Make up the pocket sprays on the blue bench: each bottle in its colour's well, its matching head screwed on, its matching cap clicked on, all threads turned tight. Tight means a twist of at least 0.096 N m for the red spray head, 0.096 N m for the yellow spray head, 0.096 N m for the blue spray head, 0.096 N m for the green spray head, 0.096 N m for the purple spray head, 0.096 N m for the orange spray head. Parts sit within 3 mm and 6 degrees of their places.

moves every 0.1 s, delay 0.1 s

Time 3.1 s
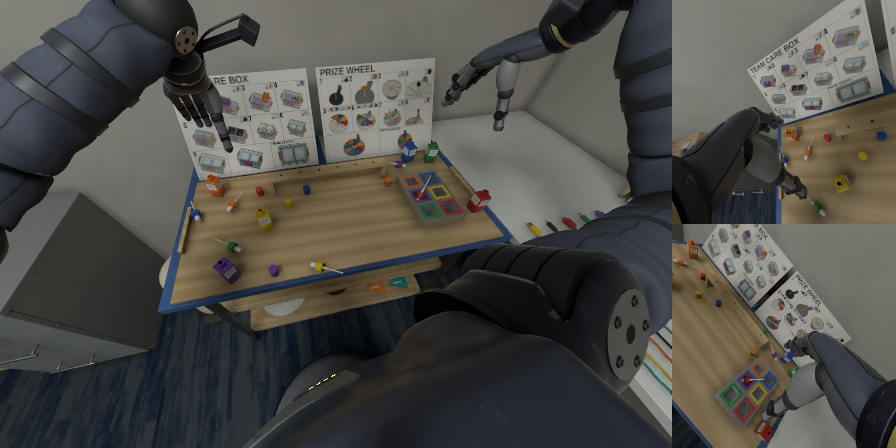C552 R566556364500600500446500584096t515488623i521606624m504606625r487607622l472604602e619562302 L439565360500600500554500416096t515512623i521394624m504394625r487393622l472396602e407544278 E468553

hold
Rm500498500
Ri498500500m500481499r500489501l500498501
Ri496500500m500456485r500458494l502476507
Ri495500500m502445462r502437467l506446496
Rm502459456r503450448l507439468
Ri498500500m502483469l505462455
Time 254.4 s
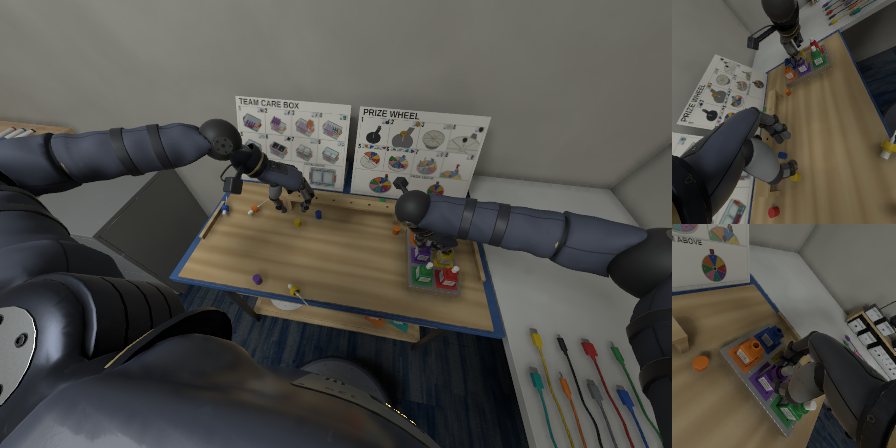C552 R562633335500600501599500511017t515530624i523563625m505563624r490543556l478542551e599565285 L472609348500600500402500479034t515478624i523429625m506429625r490460566l479460559e381550305 E523553

R500500500500519500500t501504499i500498499m500498499
Rt500499500i500501500m500501500
Rt500498500i500502500m500502500
Rt500497500i500504500m500503500
Rm500503500
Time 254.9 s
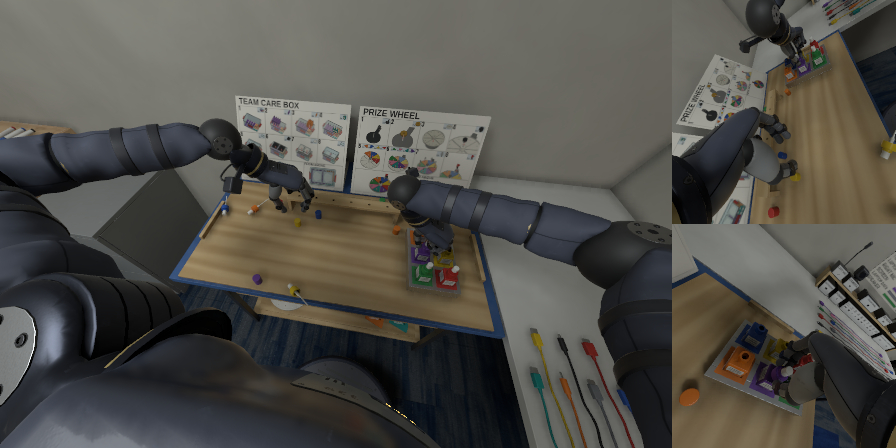C552 R562633334500600501597500478021t515528624i524564625m505564625r490543556l478542551e593566288 L472609348500600500402500479034t515478624i523429625m506429625r490460566l479460559e381550306 E523553

hold
Rt500498500i500502500m500502500r500500503l500500503
R500500499500497500500m501502500r500499504l501498505
R500500500500485500500r500496505l501498506
R500500500500471500500r500498505l500499503
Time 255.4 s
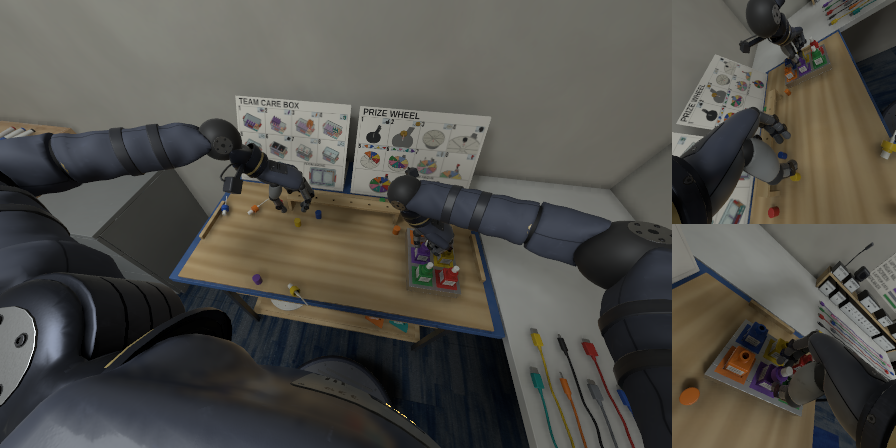C552 R562633334500600500598500479028t514525624i524568625m506568625r490543559l478541554e594565288 L472609348500600500402500479034t515478624i523429625m506429625r490460566l479460559e381550305 E523553

R501499500500455500500r500500504l500500502e523481488
R501499499500445500500r500501503l500500502
R500499499500440500500r500500502e533476477
R500500499500439500500
R500500500500439500500r500499501l500499501e535480467
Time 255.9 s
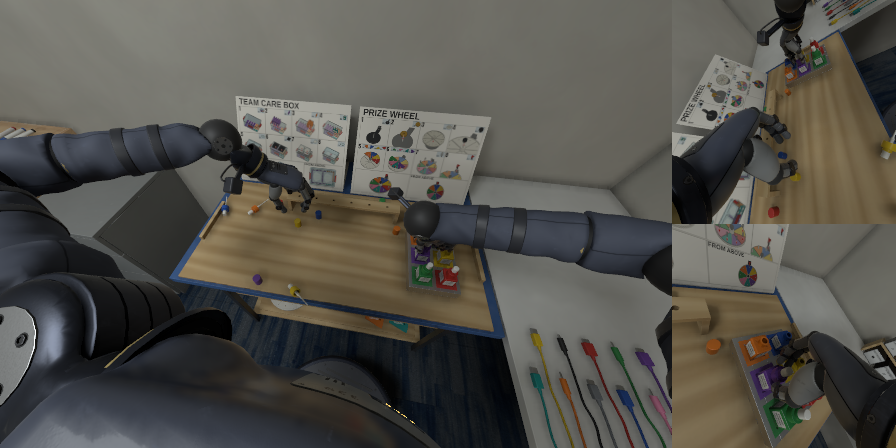C552 R562634334500600500582500558029t514525624i524569625m506569625r490541565l478540558e606557280 L472610348500600500402500479034t515478624i523429625m506429625r490460566l479460559e381550306 E523553

R500500500500440500500
R500499499500441501500r500500501e525481469
R500499499500445501500l501500500
R501499501501463501500
R501499502501482501500
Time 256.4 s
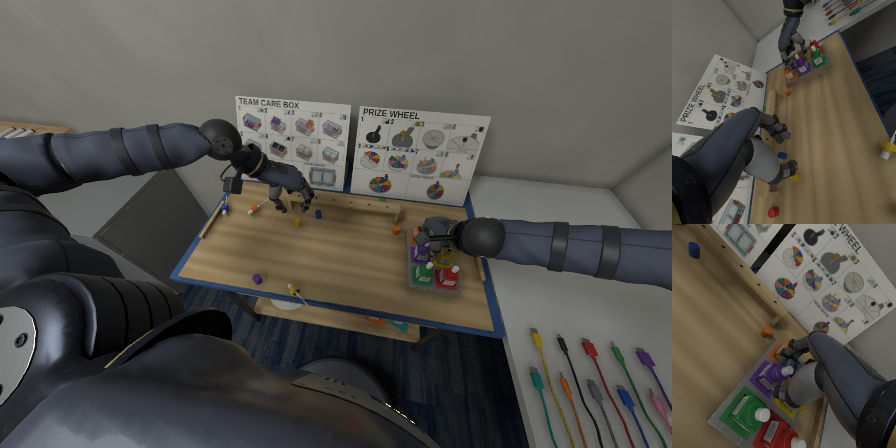C552 R562633334501600499487501599029t514525624i524569625m506569625r490540566l478539559e620546265 L472609348500600500402500479034t515478624i523429625m506429625r490460566l479460559e381550306 E523553

R500500501500491501500
R500499500500493501500
R501499500500493500500e496489503
R501500500500493500500
R500500500500493500500
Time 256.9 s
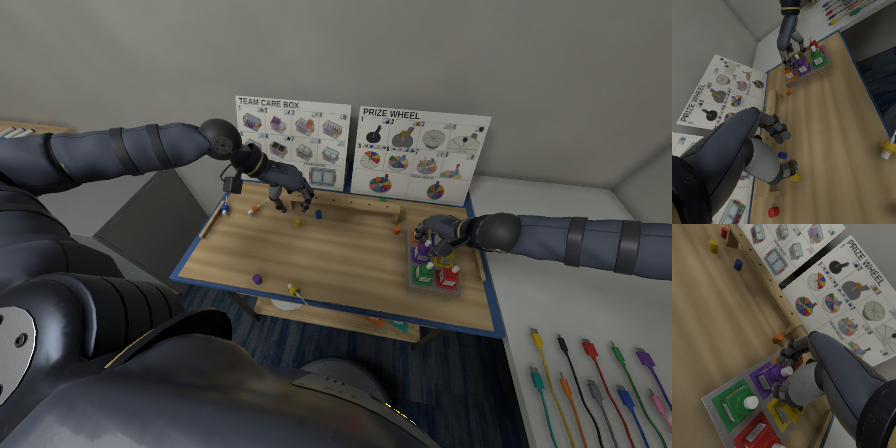C552 R562633334500600500464500593029t514525624i524569625m506569625r490540566l479539559e620541265 L472609348500600500402500479034t515478624i523429625m506429625r490460566l479460559e381550305 E523553

R500500500500493500500
R500500500500492500500
R500500500500492500500
R500500500499493500500
R499500500499493500500
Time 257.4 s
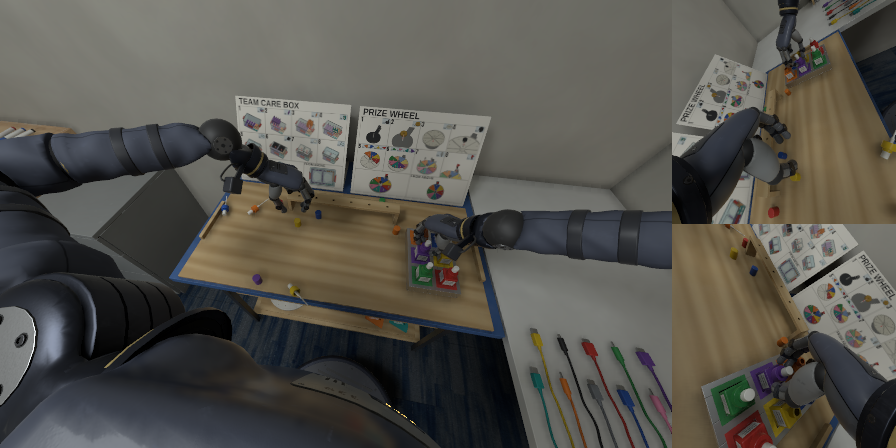C552 R562633334500600500451500587029t514525624i524569625m506569625r490540566l479539559e617536267 L472609348500600500402500479034t515478624i523429625m506429625r490460566l479460559e381550305 E523553

R499500500500493500500
R501500500500493500500e486484509
R502500501500493499500e495494503
R501499501501492500500e507508496
R499501499500488501500e525533484
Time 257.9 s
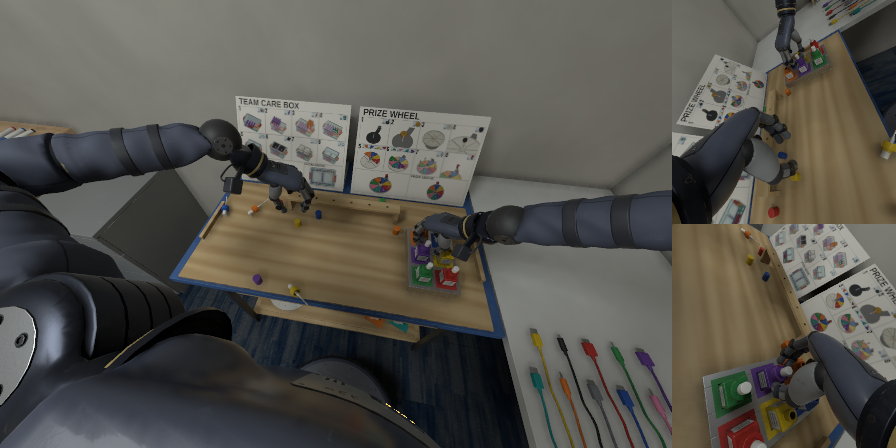C552 R562633335501600500441500580029t514525624i524569625m506569625r490540566l479539559e611528271 L472610348500600500402500479034t515478624i523429625m506429625r490460566l479460559e381550305 E523553

R499500499500482500500
R501500498500479500500e525554480
R502499500500478500500e515547486
R501500500500478500500e507540492 Le500501501
R499500500500474500500e500538498
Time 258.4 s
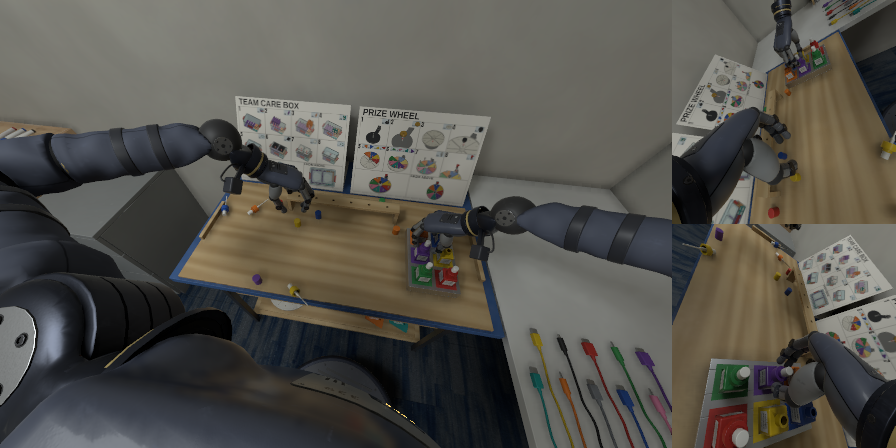C552 R562633334500600500419500558029t514525624i524569625m506569625r490540566l479539559e622550263 L472609348500600500402500479034t515478624i523429625m506429625r490460566l479460559e381550306 E523553

R500500500500462500500e490541509
R501501500500450500500
R500500500500443500500
R498499501500442500500e461504542
R498499501500450500500
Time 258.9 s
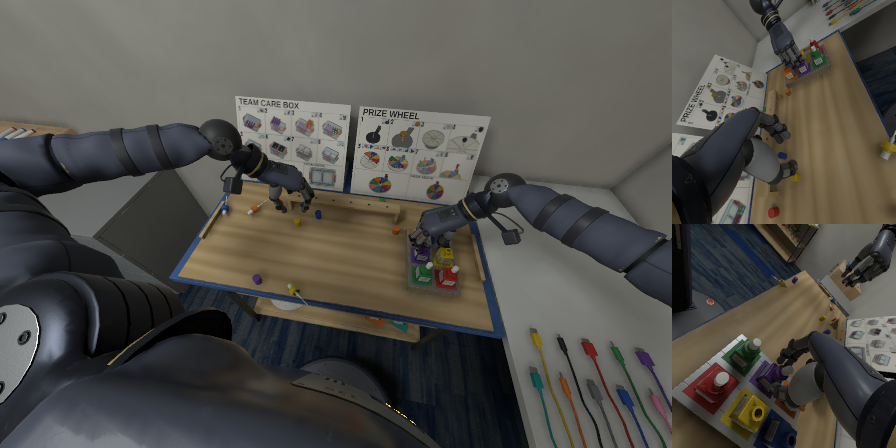C552 R562633334500600501401500487029t514525624i524569625m506569625r490540566l479539559e614567270 L472609348500600500402500479034t515478624i523429625m506429625r490460566l479460559e380550306 E523553

R499499500500462499500t501503501i500497501m500497501
R500500499500479499500t501504501m500496501
Ri500495500m500496500
Rt500503500i500498500
R500500501500503499500t500508498i499495499m500496499r500500499
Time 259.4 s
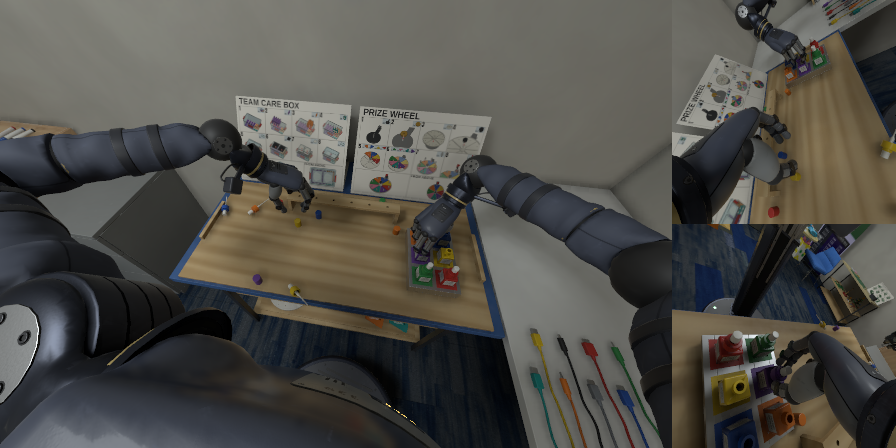C552 R562633334499600500423499436023t515528625i524565626m506565626r490540566l479539559e603567281 L472609348500600500402500479034t515478624i523429625m506429625r490460566l479460559e381550305 E523553

R500501501500513499500t501516495i499491497m499492497r500500497l500500497
R500501500500527499500t502517495i499490497e520499484
R501501499500543500500m500492497r500500497
R502500499500554500500r500500497l501501498e538496462
R501500499500557501500t503517494i498491497l501501498
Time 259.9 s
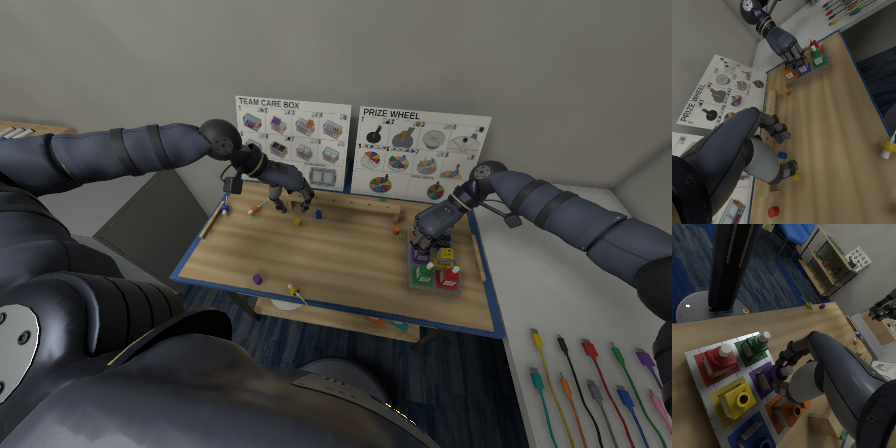C552 R562633334501600500405501469017t514530624i524563625m506563625r490540563l479539557e611567275 L472610348500600500402500479034t515478624i523429625m506429625r490460566l479460559e381550305 E523553

R500500499501555501500t503518494m499492497r500500497l501501498e529484466
R499500500501545501500t503517495r500500497l500500498
R500500500501534500500l500500498e510477489
R500500500500528500500t503516495m500493498r500501497l500500498
R500500500500526500500i499492498l500501498
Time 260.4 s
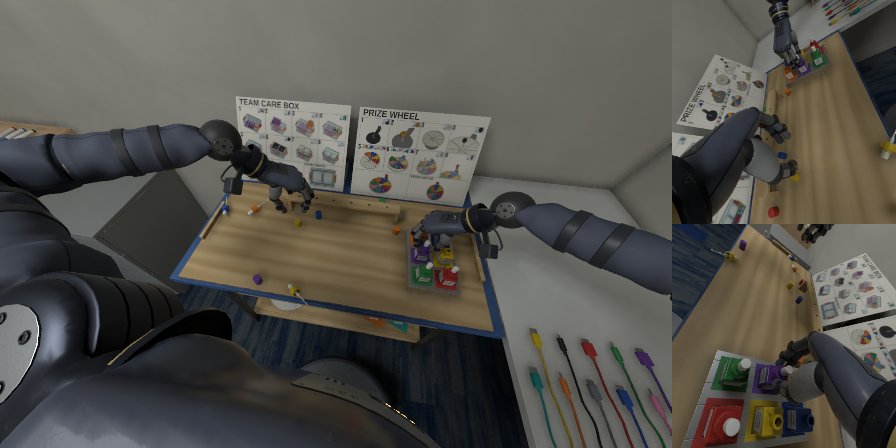C552 R562634334501600500415501553017t515530624i524563625m506562625r490540559l479540553e623560261 L472610348500600500402500479034t515478624i523429625m506429625r490460566l479460559e381550306 E523553

R500500499500525500500m500494498e499475502
R500500499500525500500t502515496r499501499
R499500499500525500500t502514496
R499500500500524500500t502513496i498493498m500495498r499502499
R500500500500525500500
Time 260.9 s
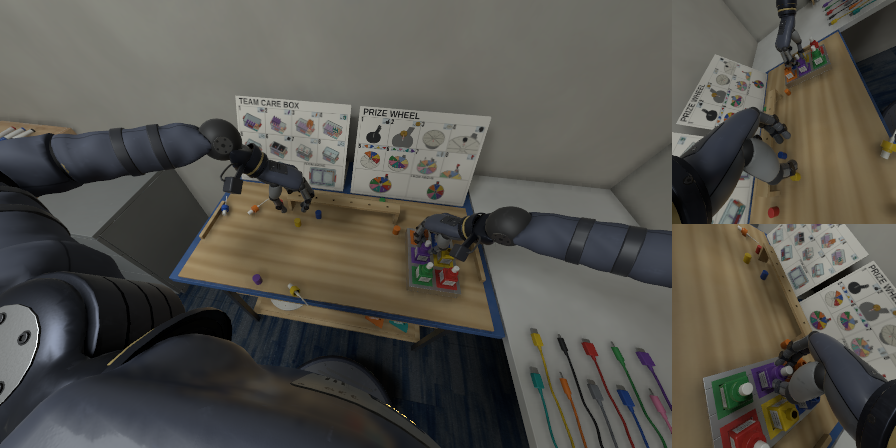C552 R562633334500600500447500585017t515530624i524563625m506562625r490542556l479541551e623550261 L472609348500600500402500479034t515478624i523429625m506429625r490460566l479460559e381550305 E523553

R501501500500526500500t502512497
R501501500500535500500e496519505
R500500500500546500500
R499500501500554500500e480522525
R500500501500559500500
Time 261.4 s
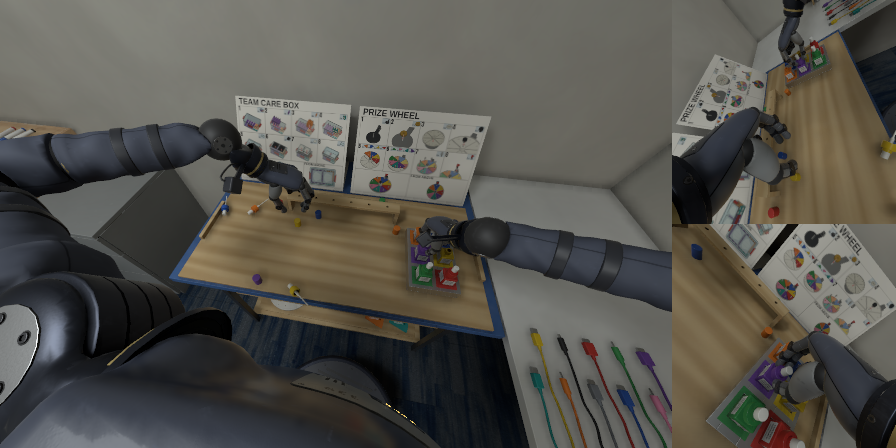C552 R562633334500600500504500600018t515530624i524563625m506563625r490543556l478541551e622559262 L472609348500600500402500479034t515478624i523429625m506429625r490460566l479460559e381550306 E523553

R500500500500561499500e465519537
R499501499500561499500
R499501500499561499500e459517533
R499501499498561500500e459498533
R499500499499555500500e464485529
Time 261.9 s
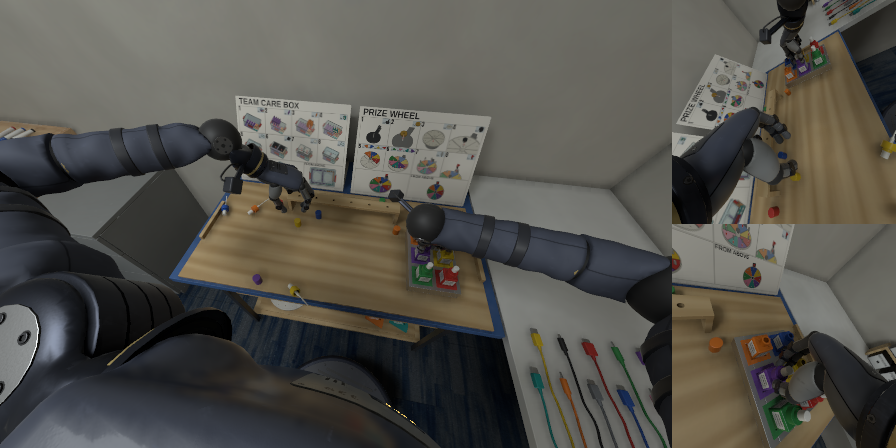C552 R562634334499600501591500542018t515530624i523563625m506562625r490543556l478541551e605570279 L472609348500600500402500479034t515478624i523429625m506429625r490460566l479460559e381550305 E523553

R500500500499544499500t502512497i499494499m500496499e473489520
R500500500499528500500t501506498i500497499m500498499
R500499500t500499500i500500499m500500499e493497505
Rt500498500i500502500m500501500e498495502
Rt500497500i500503500m500503500
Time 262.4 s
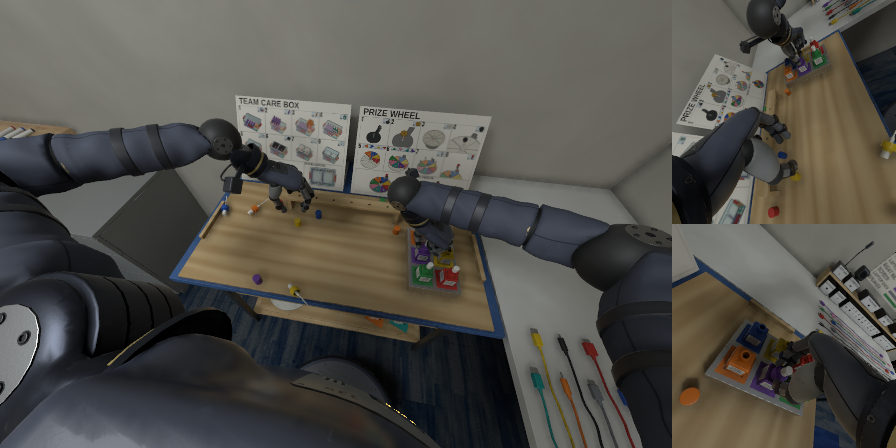C552 R562634334500600500597500478019t514529624i524563625m506563625r490543556l478541551e594566288 L472609348500600500402500479034t515478624i523429625m506429625r490460566l479460559e381550305 E523553

Rt500497500i500504500m500504500
Rt500497500i500504500m500504500
Rr500499502l500499503
R500500499500492500500t501499500r500498506
R500500499500478500500m500501500r500499504l501497504
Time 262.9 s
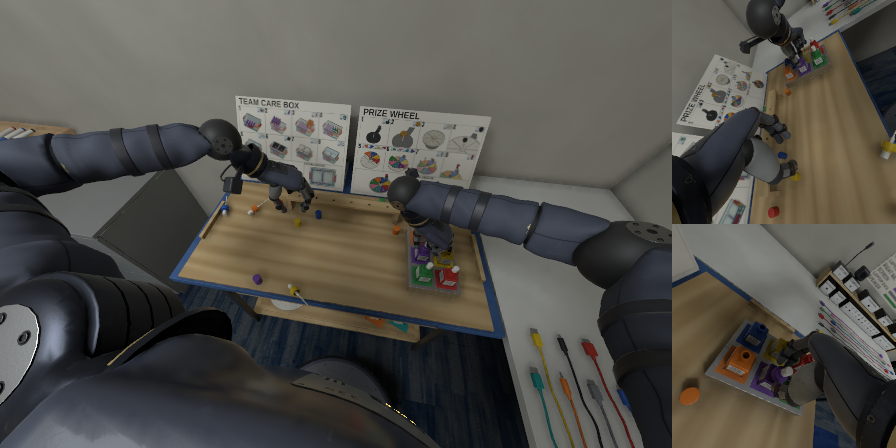C552 R562634334500600500598500478028t514525624i524568625m506568625r490543556l478541552e593566288 L472609348500600500402500479034t515478624i523429625m506429625r490460566l479460559e381550305 E523553

R501500500500462500500l501499504
R501499500500449500500r500498504l501499504e527481485
R501499499500442500500
R500499499500440500500e535476474
R500500499500440500500r500500502l500500501
